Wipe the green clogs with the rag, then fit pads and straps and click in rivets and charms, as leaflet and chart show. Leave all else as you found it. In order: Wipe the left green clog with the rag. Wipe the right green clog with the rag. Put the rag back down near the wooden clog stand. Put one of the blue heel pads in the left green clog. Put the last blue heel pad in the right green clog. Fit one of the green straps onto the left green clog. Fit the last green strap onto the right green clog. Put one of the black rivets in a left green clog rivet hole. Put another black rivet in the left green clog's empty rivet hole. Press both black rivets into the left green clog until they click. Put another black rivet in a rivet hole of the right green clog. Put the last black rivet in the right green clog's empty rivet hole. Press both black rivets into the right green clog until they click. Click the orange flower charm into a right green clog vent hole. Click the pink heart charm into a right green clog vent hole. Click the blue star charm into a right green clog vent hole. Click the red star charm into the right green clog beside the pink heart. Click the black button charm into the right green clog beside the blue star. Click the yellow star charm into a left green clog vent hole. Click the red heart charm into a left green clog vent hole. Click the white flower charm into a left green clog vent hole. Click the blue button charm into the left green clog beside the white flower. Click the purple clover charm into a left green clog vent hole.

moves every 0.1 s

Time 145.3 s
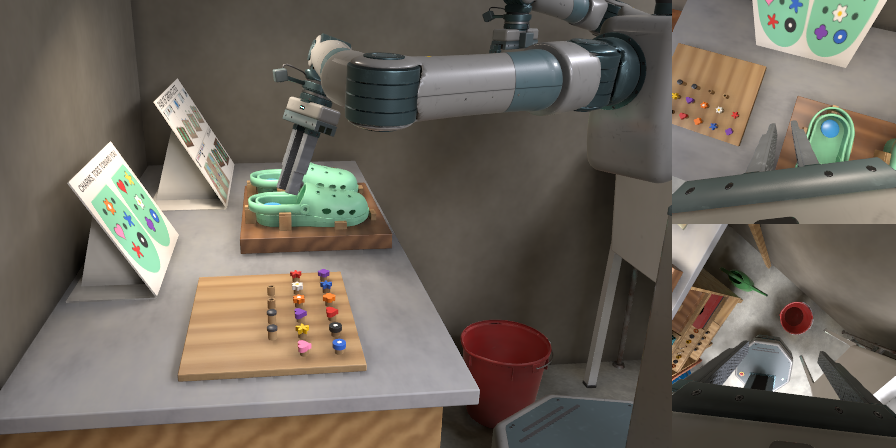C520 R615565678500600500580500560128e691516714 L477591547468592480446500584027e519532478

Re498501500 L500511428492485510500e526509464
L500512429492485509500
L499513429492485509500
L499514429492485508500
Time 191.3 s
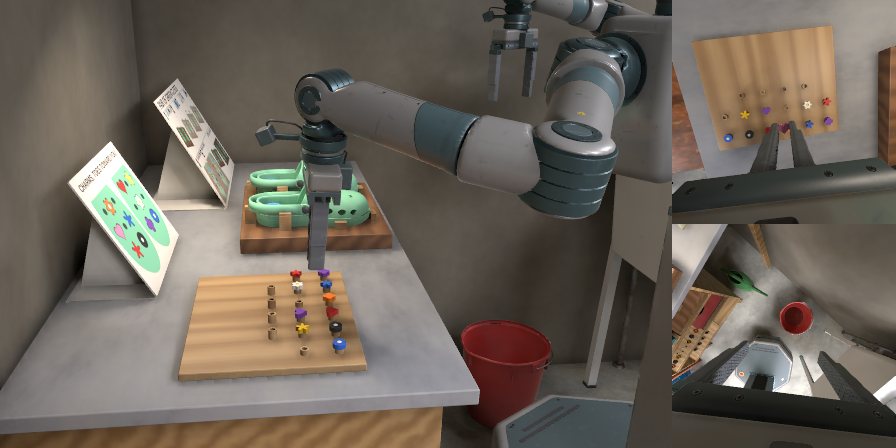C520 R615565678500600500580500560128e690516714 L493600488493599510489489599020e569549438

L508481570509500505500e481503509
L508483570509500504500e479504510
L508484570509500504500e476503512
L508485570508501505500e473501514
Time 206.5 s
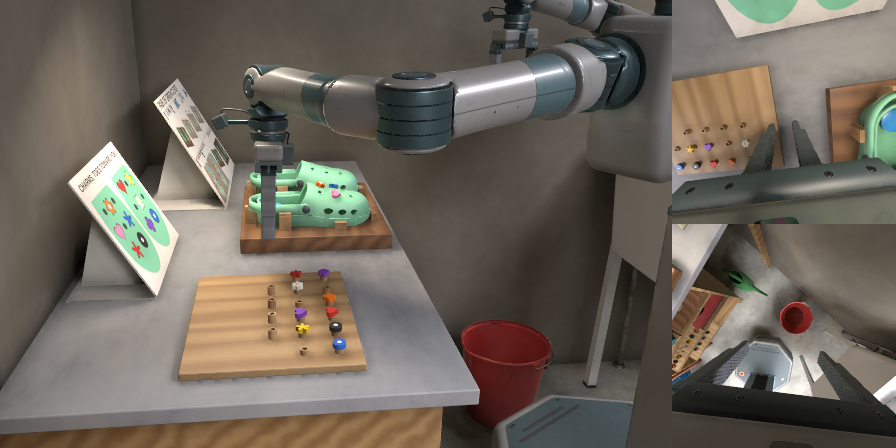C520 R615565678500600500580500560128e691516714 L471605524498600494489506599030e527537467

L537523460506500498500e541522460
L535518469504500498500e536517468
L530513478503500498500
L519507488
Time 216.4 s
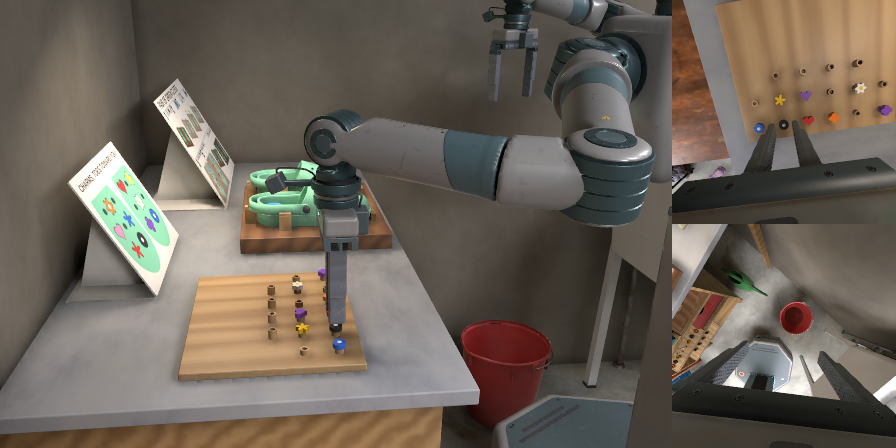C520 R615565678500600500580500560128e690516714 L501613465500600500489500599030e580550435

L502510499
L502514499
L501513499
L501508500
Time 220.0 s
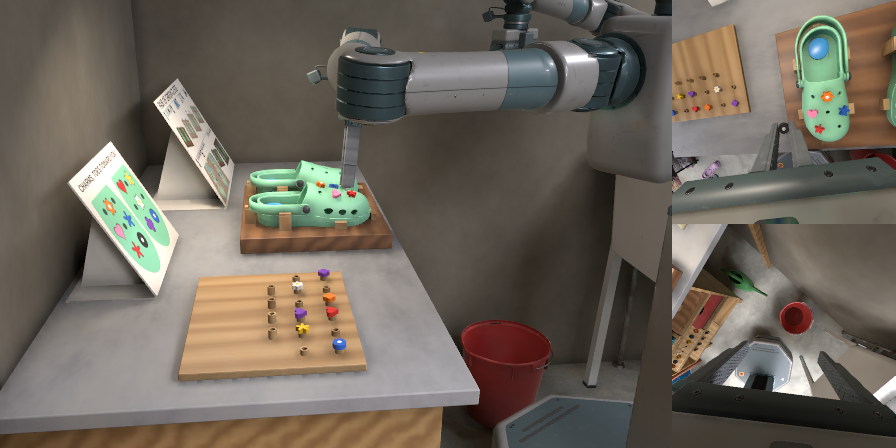C520 R615565679500600500580500560128e690516714 L506590561490598481490518598018e513530489

L505501562e474487571
L505505558498501501500e479492566
L505507547499501501500e486495554
L504508535e490498542
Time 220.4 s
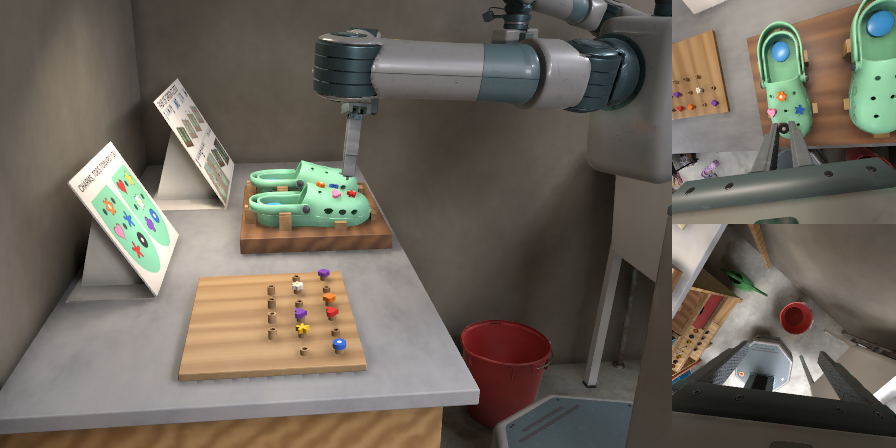C520 R615565679500600500580500560128e690516714 L507591581489597477490522597018e505526511

L503506520500500501500
L502501510
hold
hold
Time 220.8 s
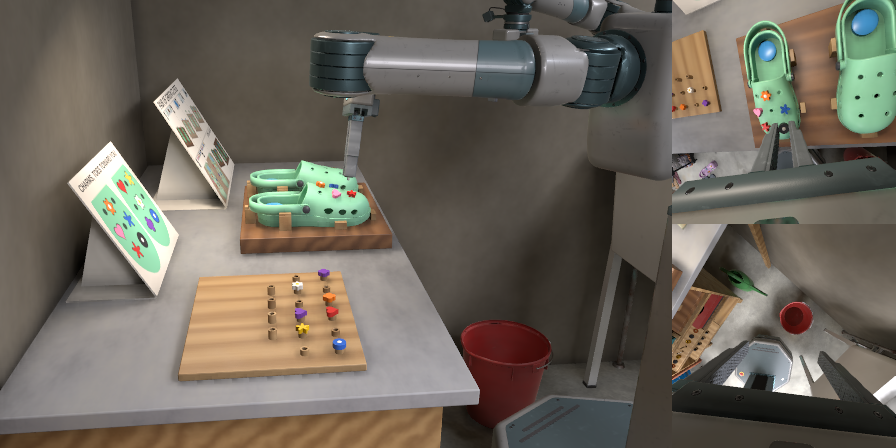C520 R616565678500600500580500560128e690515714 L508593586489597477490522597018e503526517

hold
L502506498
L503512497
L503516496
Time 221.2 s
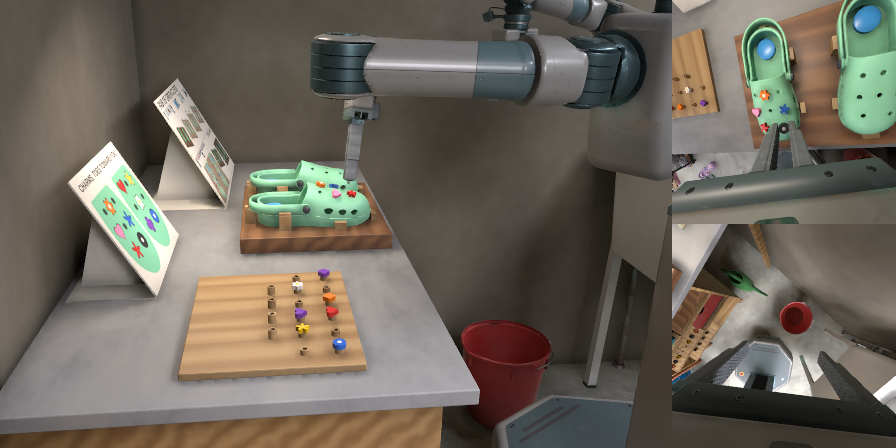C520 R616565679500600500580500560128e690515714 L508595586489597477490522597018e503527517

L502514496
L501512496
L500510497
L500509497
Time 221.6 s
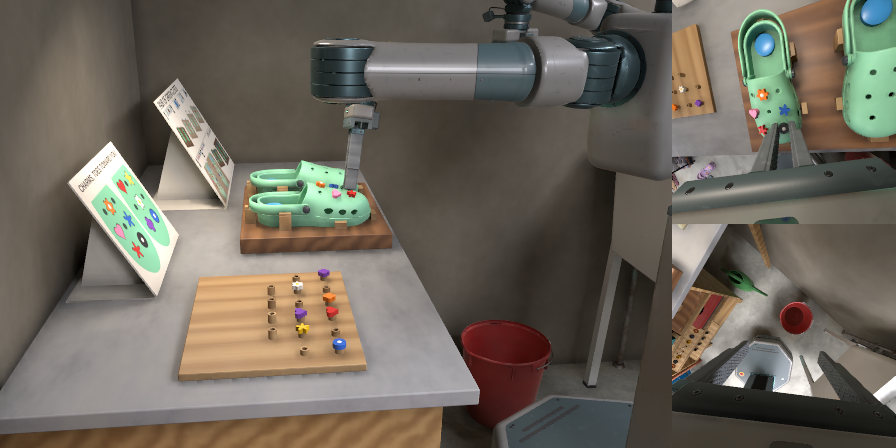C520 R616565678500600500580500560128e690515714 L508599585489597477490522597018e504528516

L500508498
L499508497
L499508497500500500500
hold
hold
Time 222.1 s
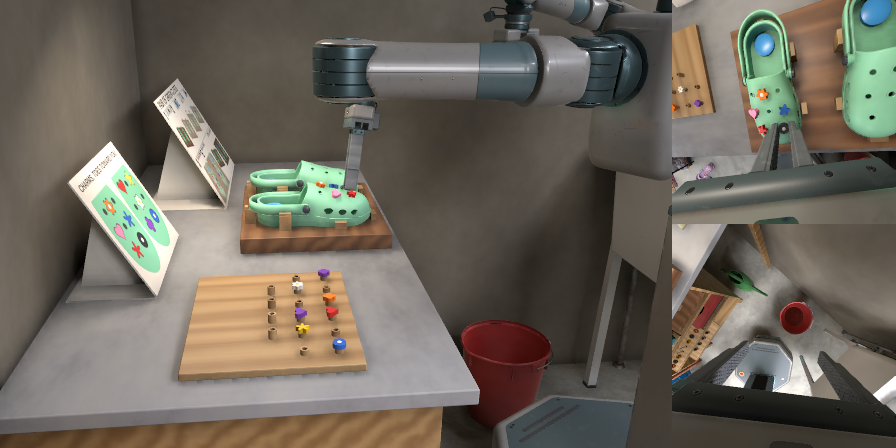C520 R616565679500600500580500560128e690516714 L508600585488597478490521597018e504529515

L500503499
L501498500
L501497500
hold
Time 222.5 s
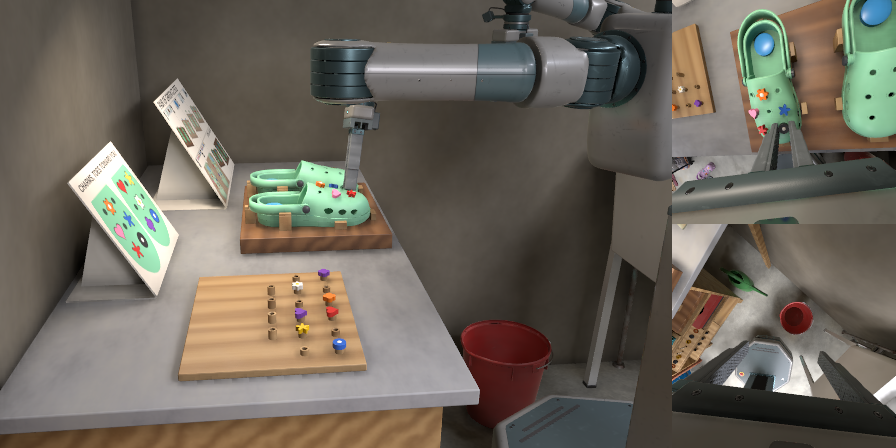C520 R615565679500600500580500560128e690516714 L508600585489597478490521597018e504529516

hold
hold
hold
hold
L501498500500500500512
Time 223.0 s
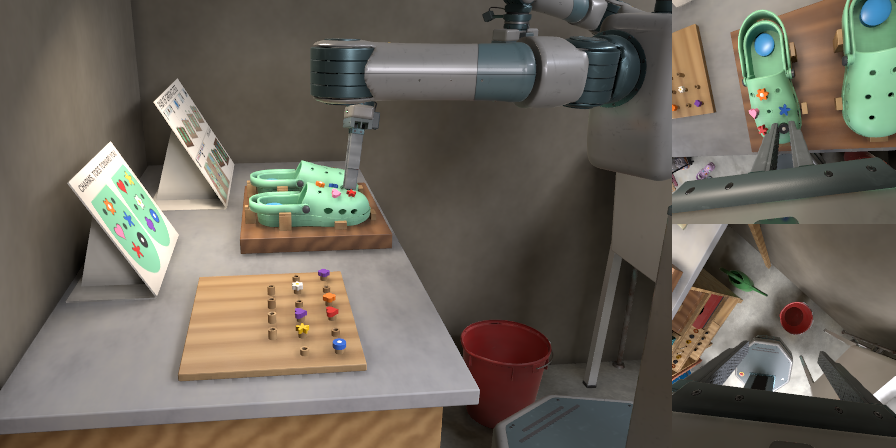C520 R615565678500600500580500560128e690515714 L508599584489597478490521597018e504529515

hold
hold
hold
L502497499
L502490497
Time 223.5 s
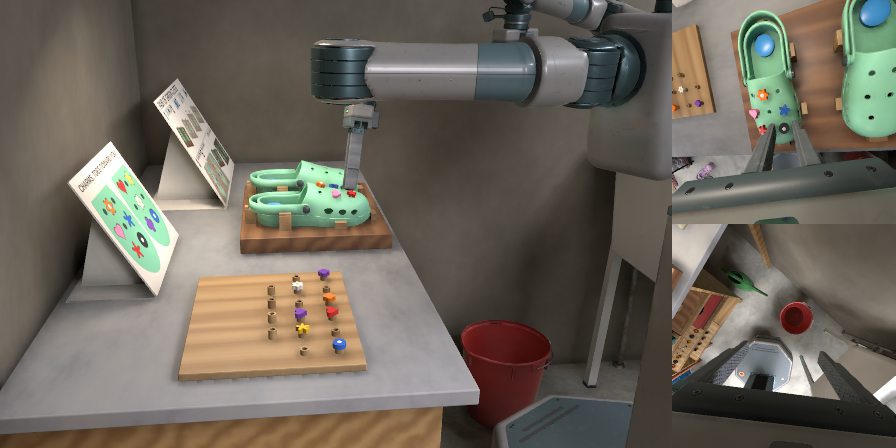C520 R615565679500600500580500560128e690515714 L508599585489597478490521597030e504529515

L501481493
L498474480501500500500
L496472464
L493476448502500499500
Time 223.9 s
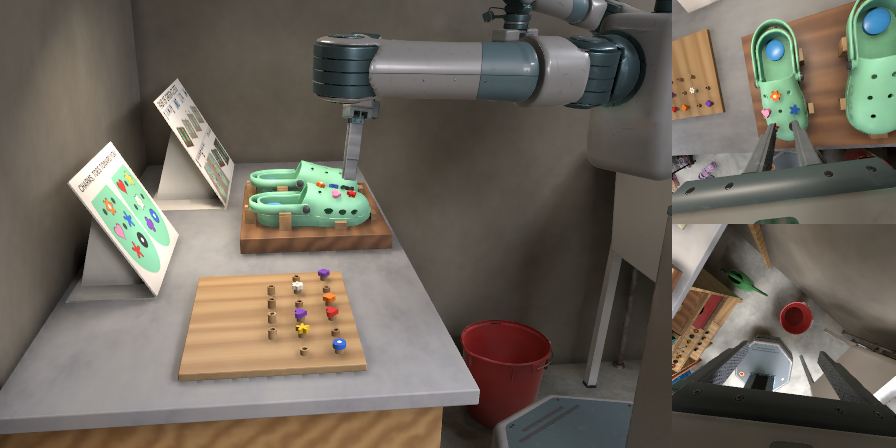C520 R615565679500600500580500560128e690515714 L507592579489597479490520597030e505527509

L492482440503500499500
L491490435503499498500
L490496435503499498500
L490501435503500498500
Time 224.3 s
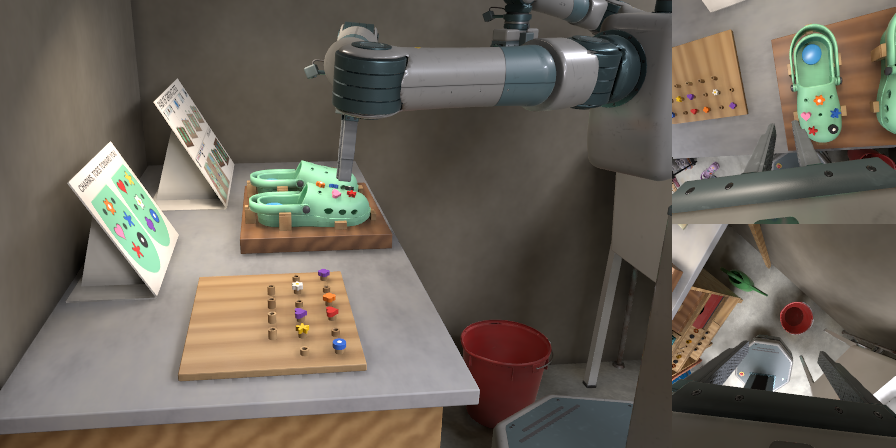C520 R615565678500600500580500560128e690515714 L504588558491598483490516598030e515529485

L490504435503500498500
L491506434503500498500e544514443
L491507434503499498500e545515448
L491509435503499499500e547517451
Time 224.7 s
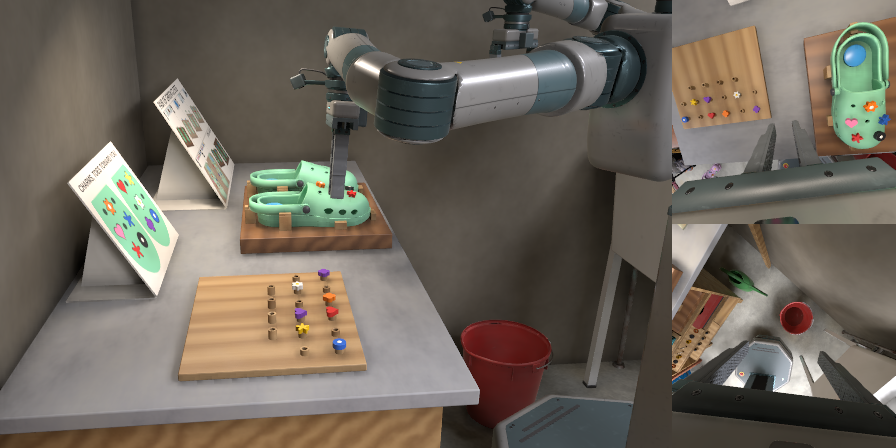C520 R616565678500600500580500560128e691516714 L500590536493599487490512599030e530534464

L490511435503499499500
L491513436503500499500
L491514436503500498500
L491515436504500498500e544511470
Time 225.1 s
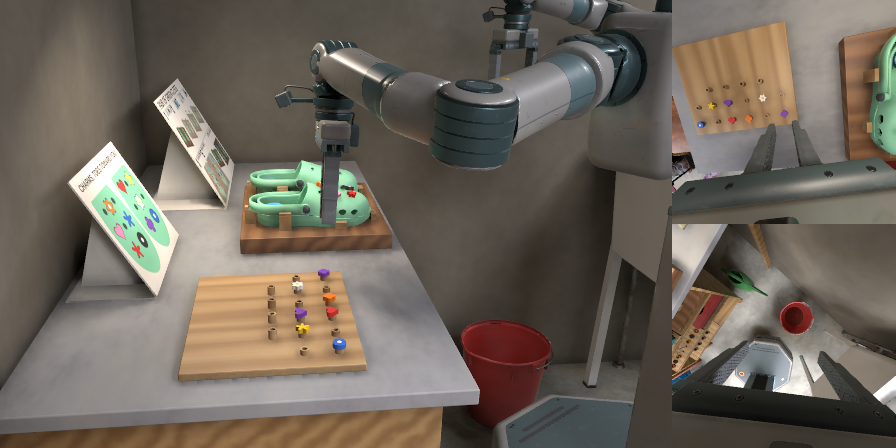C520 R616565678500600500580500560128e691515714 L497594514495599491490508599030e546538450

L490516436e541510474
L491517436503500499500e537509479
L491518437503500499500e533509483
L491520437503499499500
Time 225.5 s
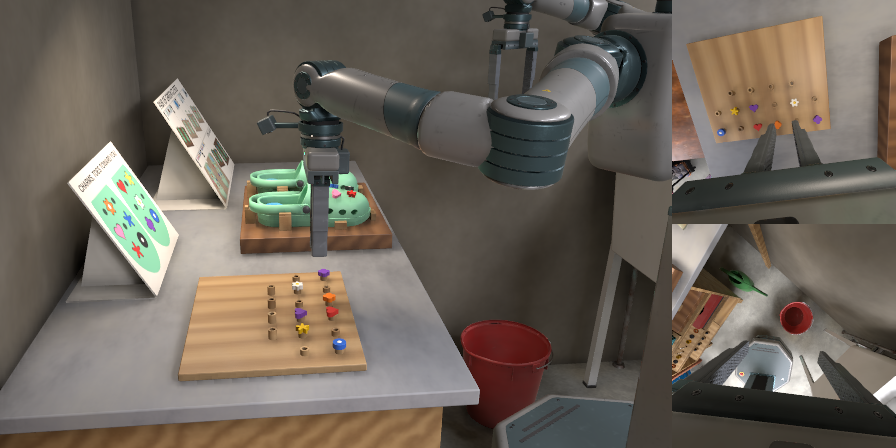C520 R615565678500600500580500560128e691516714 L493600492498600496490504599030e560542442

L491522438503499499500
L491523441502499499500e519506492
L492523446502500499500e516508494
L494520456
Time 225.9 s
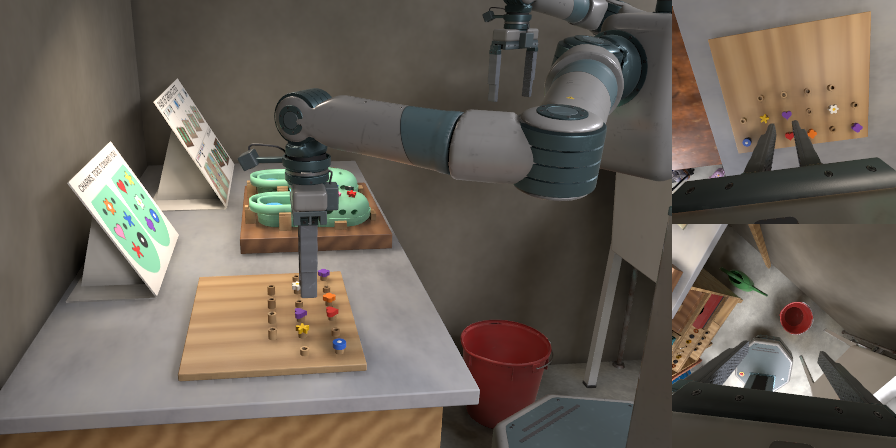C520 R616565678500600500580500560128e691516714 L490608472500600500489500599030e568544438

L496516467
L498509481
hold
hold
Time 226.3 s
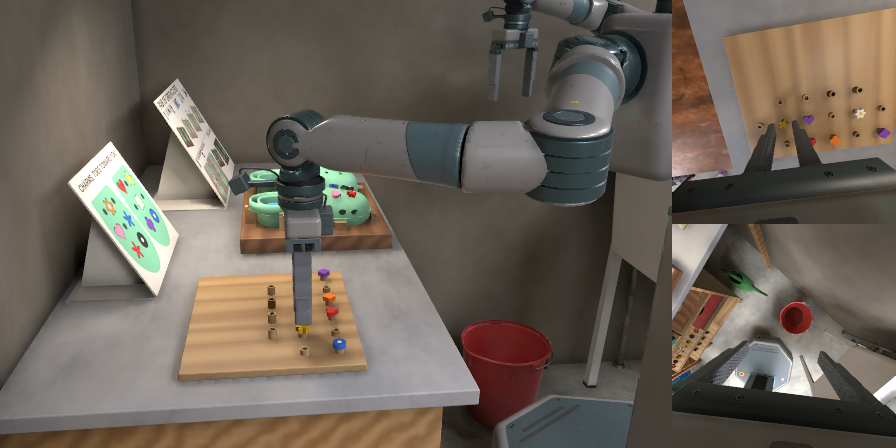C520 R615565678500600500580500560128e691516714 L488613464500600500490500599030e569545438

hold
L501505500
L501511500
L501514500
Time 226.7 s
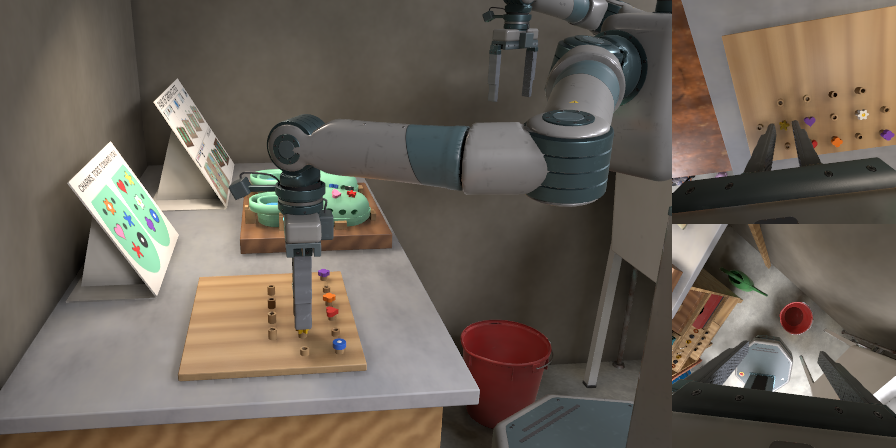C520 R616565678500600500580500560128e691516714 L488615464500600500489500599030e569545438

L501512500
L501507500
hold
L501500500
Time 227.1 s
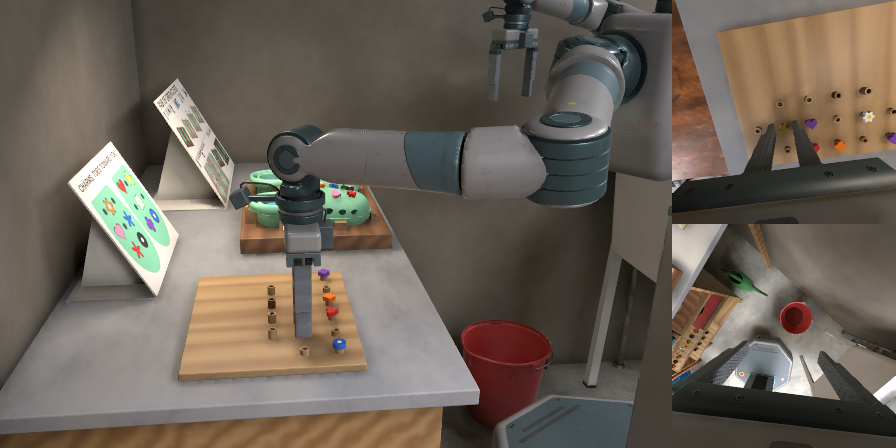C520 R616565678500600500580500560128e690516714 L488618464500600500490500599030e569546438

hold
hold
L501499500501500500470
hold
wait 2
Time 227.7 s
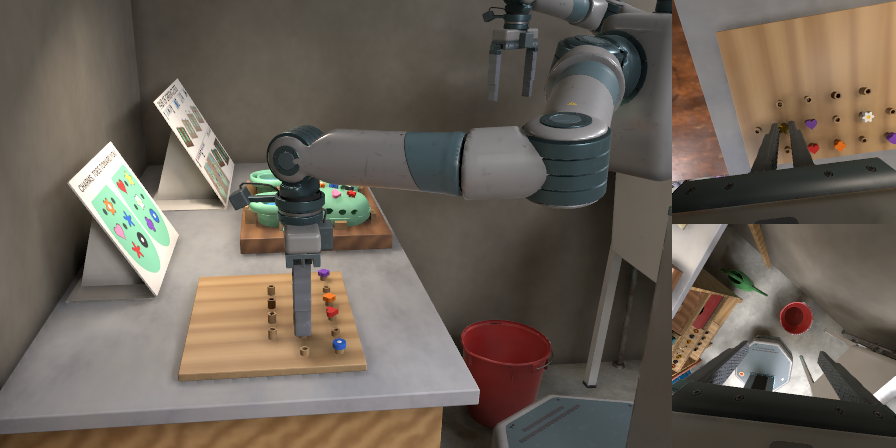C520 R615565678500600500580500560128e691516714 L488618464500600501490499599019e569546438

hold
hold
L501494501e498501501
L500487502e498500501
L496480511499500501500e492497503
